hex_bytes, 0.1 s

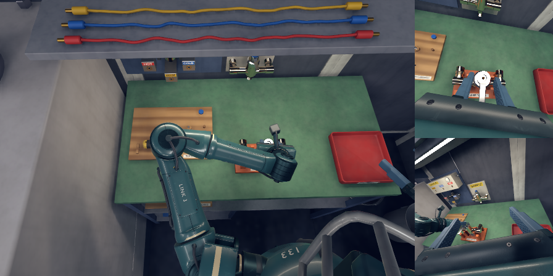R 491 608 216, -39 29 87, 92 12 37, 110. L 214 807 336, 8 77 64, 99 -1 -11, 44. Base. Camera 994, 0 91 40, 100 -1 0

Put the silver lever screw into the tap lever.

8008008008008008000008567337D083079D7CA9A9800800800
